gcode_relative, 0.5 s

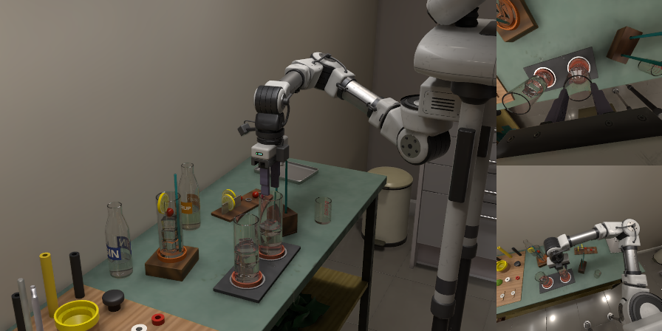R 547 266 1050, -1 1 -100, 0 -100 -1, 42. Base. Camera -78 1536 1701, 44 -81 -39, -88 -47 -1

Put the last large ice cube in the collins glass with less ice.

G91 G1 X64.1 Y-73.7 Z7.8 A0.1 B0.0 C-4.4 S48.0
